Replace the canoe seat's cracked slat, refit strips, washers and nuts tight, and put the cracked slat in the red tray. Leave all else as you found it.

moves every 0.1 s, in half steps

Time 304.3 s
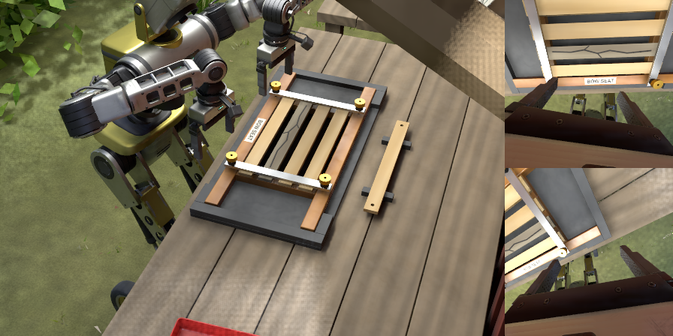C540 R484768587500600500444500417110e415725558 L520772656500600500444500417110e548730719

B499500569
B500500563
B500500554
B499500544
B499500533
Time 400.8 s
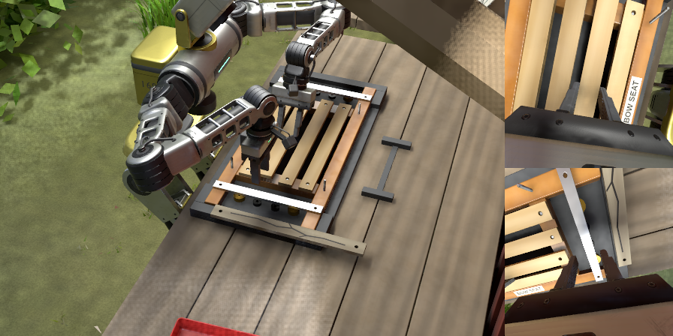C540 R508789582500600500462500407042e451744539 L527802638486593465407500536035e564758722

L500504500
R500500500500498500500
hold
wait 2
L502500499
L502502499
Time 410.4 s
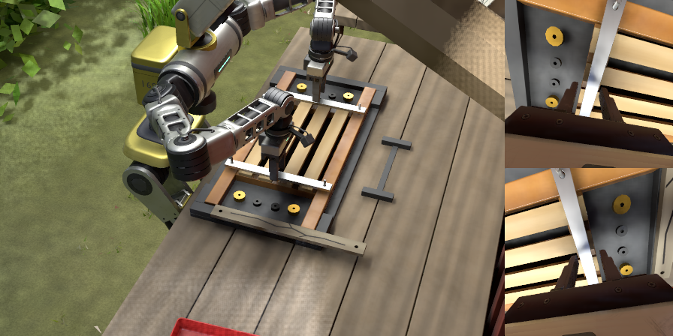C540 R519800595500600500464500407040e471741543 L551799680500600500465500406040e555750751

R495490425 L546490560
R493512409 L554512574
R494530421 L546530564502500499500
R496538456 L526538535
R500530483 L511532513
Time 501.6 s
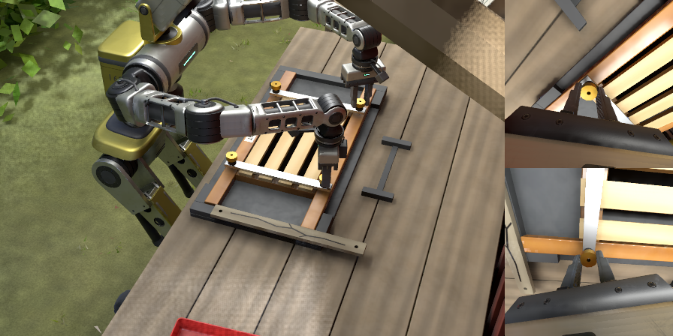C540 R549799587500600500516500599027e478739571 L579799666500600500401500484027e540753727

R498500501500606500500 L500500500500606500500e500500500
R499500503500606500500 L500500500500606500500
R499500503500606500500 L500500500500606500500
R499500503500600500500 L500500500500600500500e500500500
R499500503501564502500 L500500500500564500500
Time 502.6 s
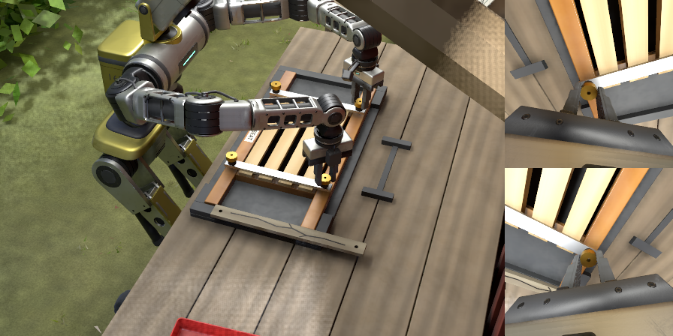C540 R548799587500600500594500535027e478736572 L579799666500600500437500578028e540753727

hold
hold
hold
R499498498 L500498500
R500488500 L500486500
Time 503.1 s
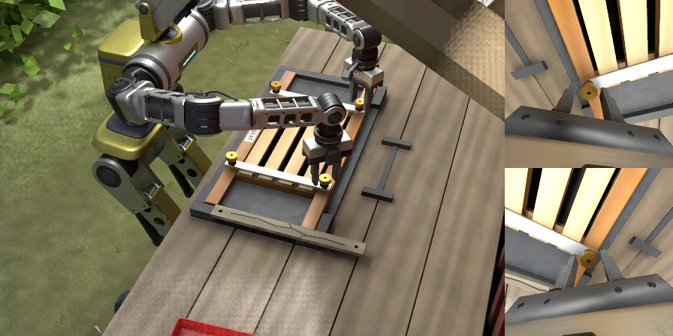C540 R548799587500600500594500533043e478736572 L579799666500600500439500579043e540753727

R498476501 L496476501
R481472507 L481472507
R457474516 L460474517
R427482528e446470469 L429482527e492490559
R403492537e432470462 L403492537e485494574
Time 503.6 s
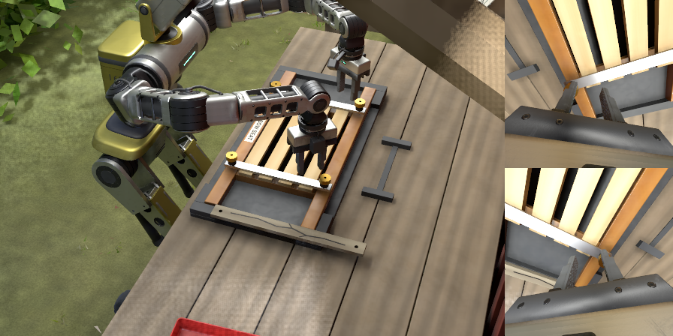C540 R536793592500600499594500533043e471730568 L567793671501600500439500579043e540750734

R388498543e428478461 L388498543e486502576
R386500543e429484465 L386500543e483502568
R386500543e431488471 L386502543e480502561
R386500543e435492475 L386500543e479500553
R388502543501498502500e441494480 L388500543e481498546
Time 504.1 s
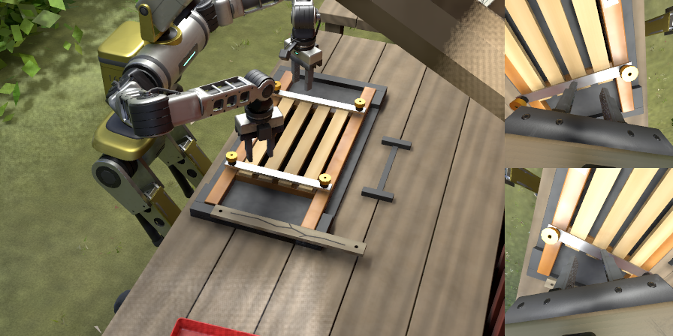C540 R505793604501600499594499533043e451726559 L535793683501600500439501579043e535750753

R396504537e449498483 L395504540e483498539
R423516527e467504487 L421516530
R451526518e486508492 L451526518
R478528510e499508496 L478530509
R493524503e506508498 L494524500
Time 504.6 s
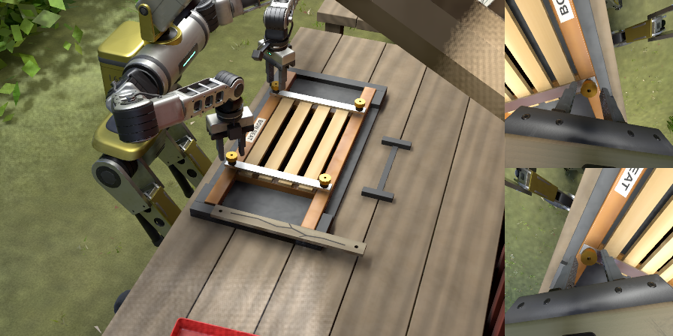C540 R490798609500600500594500534043e443727556 L520798689500600500439500579043e532752759

R500514500501500502500e506504498 L499514498
hold
hold
hold
R502500499500512500460 L501500502500512500460
R502500499500528500460 L501500502500528500460
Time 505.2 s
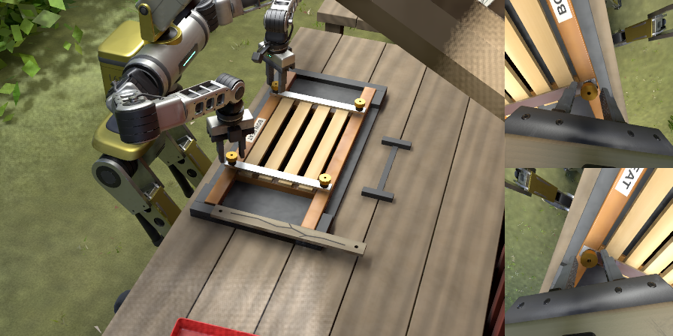C540 R490799609500600500595500530042e444727556 L520799689500600500442500581038e532752759

R500500500500550500460 L501500502500550500462
R500500500500566500490 L500500500500566500500
R500500500500546500490 L500500500500546500500
R500500500500518500490 L500500500500518500500
hold
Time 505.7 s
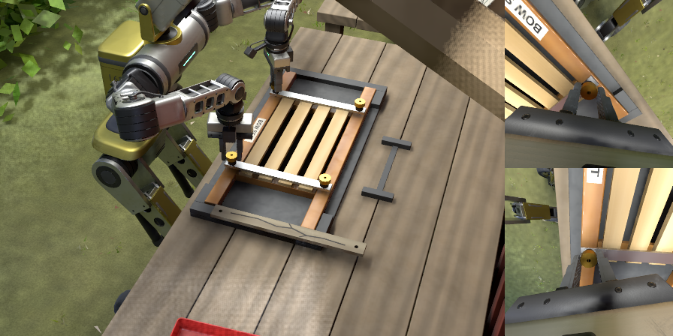C540 R490799609500600500600500493029e444726557 L520799689500600500475500597029e532754759

hold
hold
hold
R500500500500510500500 L500500500500510500500
R500500500500522500500e498490505 L500500500500524500500
R500500500500540500500 L498500501500542500500
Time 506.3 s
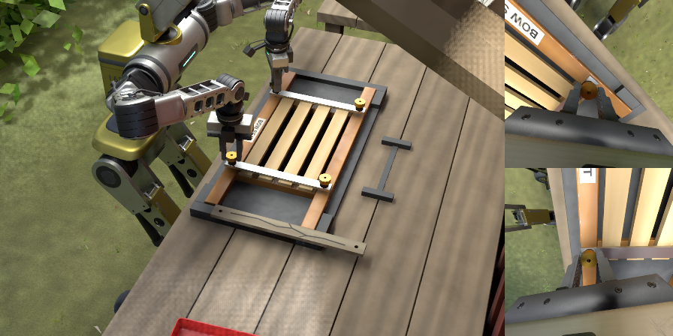C540 R490799609500600500598500481028e444725557 L520799689500600500487500599029e532754759

R500500500500552500500 L498500501500552500500
R500500500500534500500 L501500502500536500500
R500500500500514500500 L501500502
L501500502500504500500
hold
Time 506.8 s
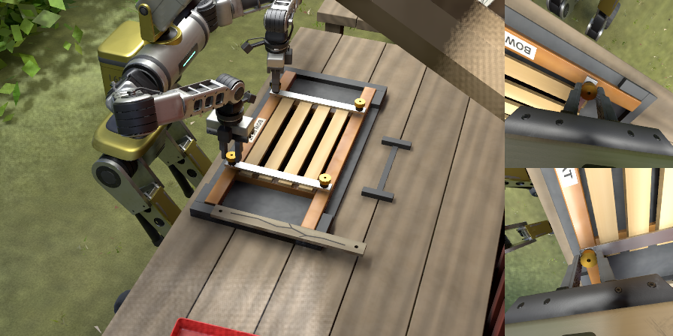C540 R490799609500600500593500462028e443724557 L520799689500600500507500600027e532755759

R500500500500504500528 L501500502500504500529
hold
hold
hold
R502498499
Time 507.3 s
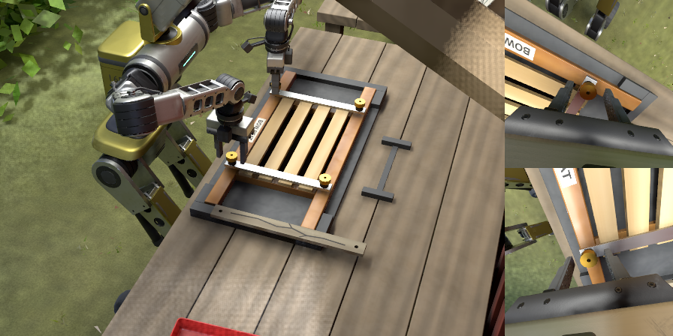C540 R490799609500600500592500461056e443724557 L520799689500600500509500600056e532755759

R501488502 L500494500
R500478500 L500486500
R500472496 L500482500
R503470486498496501500 L500482500e499484496
R510478458493480503500 L500480500
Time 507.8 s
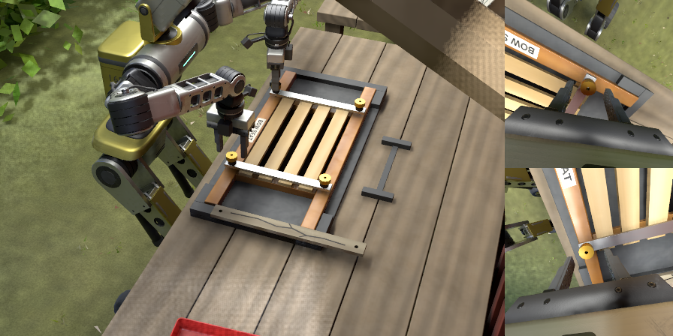C540 R491792607500600499593500464056e441723558 L520795689500600500509500600056e532753759

R514488429485460506500 L502476499
R518496412476438505500e486512490 L506468500
R521498409470422501500e481512490 L511460500
R522498410466414496500e475534480 L523456504
R523498414467412491500e460548474 L537456507
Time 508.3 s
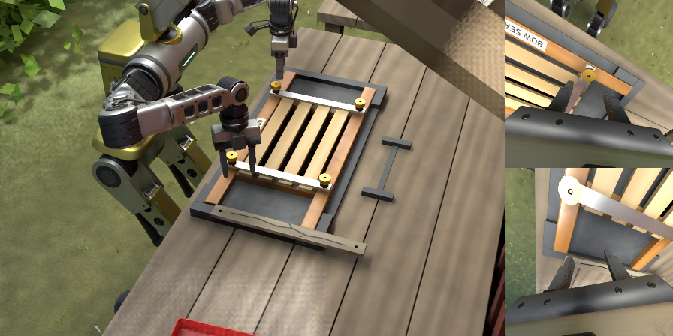C540 R496791583508597476596499530056e435729554 L524785689500600500509500600056e532749759

R526500417467412487500 L548466509
R528500421469412482500e421578472 L554476512e492490507
R529506425474414478500e404598479 L551488511e491484510
R527516430480422476500 L541494508e494490507
R518524452487440482500 L530498506
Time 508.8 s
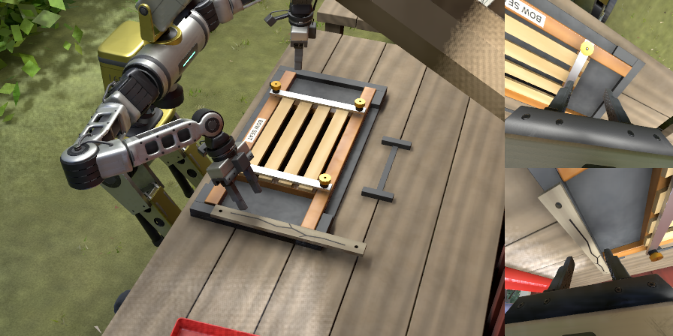C540 R503794562547585475547499588056e413751548 L537780692500600500509500600056e530746761

R510528477491462486500 L519500504
R506518493495482493500 L510500503
R500506500499494498500
hold
hold
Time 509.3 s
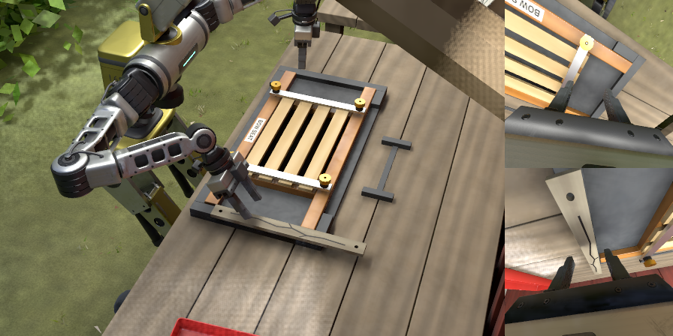C540 R504797561554582480536500593056e406758549 L539780692500600500509500600056e530746761

R500514500
R498528501
R498536501
R500536500500498500500
R500530500
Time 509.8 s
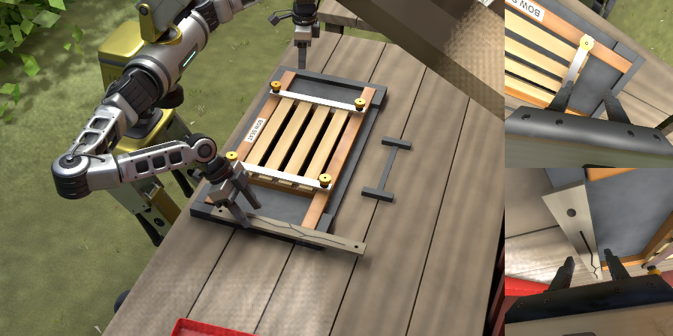C540 R504805561554582480535500594056e406759549 L539780692500600500509500600056e530746761

R500522500
hold
R500502500
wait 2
R500500500500500500460
R500500500500500500460
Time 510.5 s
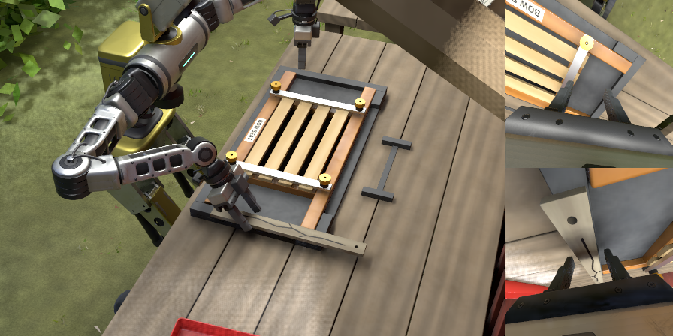C540 R504807561554582480535500594054e406759549 L539780692500600500509500600056e530746761

R500500500500500500460
R500500500500500500490
R500494500500500500490
R500482500500500500490
R499470498
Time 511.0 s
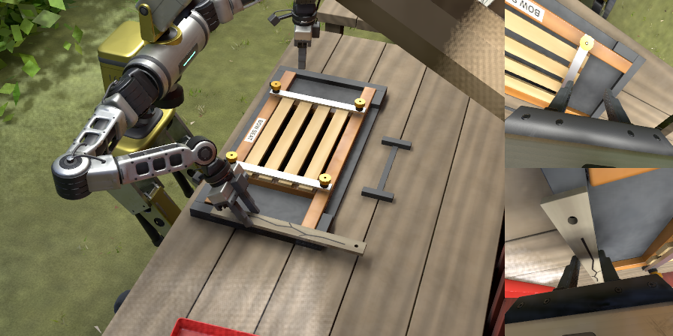C540 R504805561553582480535500594035e406759549 L539780692500600500509500600056e530746761

R499462496
R496466478
R488478447499502498500
R481488415
R477496395500504500500
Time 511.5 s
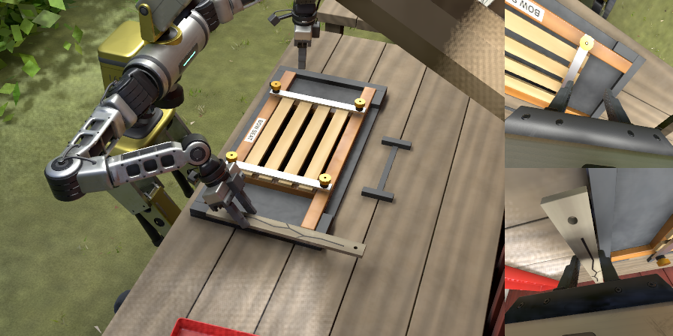C540 R501798550554582480535500594035e401763551 L539780692500600500509500600056e530746761

R476500385500506500500
R475500383498506501500
R472500382497506499500
R472498382497506499500
R473500384498506501500
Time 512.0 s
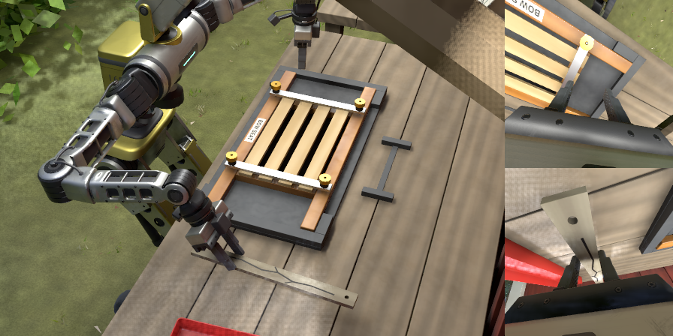C540 R494798517552582477540500592035e398765552 L539780692500600500509500600056e530746761

R475498383497506499500
R475500383499508498500
R475498383500508500500
R474498386498506501500
R476500391497506499500
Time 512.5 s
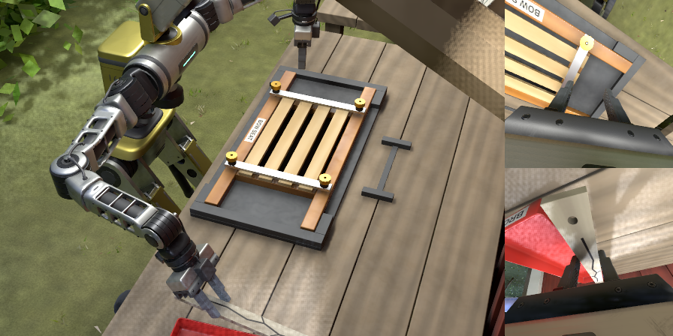C540 R487798485551582475545499589035e407758549 L539780692500600500509500600056e530746761

R480504409
R487508438
R494508468498502501500e533486496
R499504487 L500500500
hold
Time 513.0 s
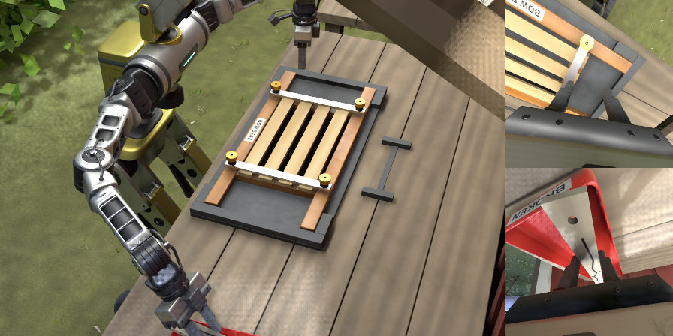C540 R484799470551582473547500588035e418754547 L539780692500600500509500600056e530746761

hold
hold
B504500500
B514500500
B524500500
